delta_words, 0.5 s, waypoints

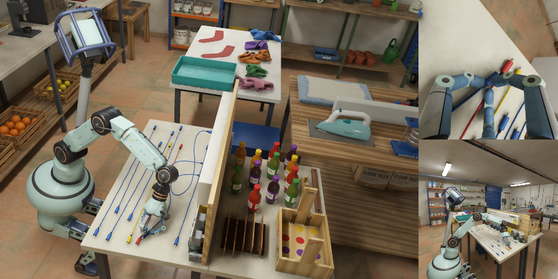R -161 1158 894, -28 83 -48, -96 -28 7, 16, tips 0 -16 132, 14 8 133, -13 9 132. Base. Camera 1165, 5 60 80, 100 -8 0

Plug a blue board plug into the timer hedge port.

R left 1 down 3 tipaway 0 close 4t500500500i500500500m506495501 B500500500
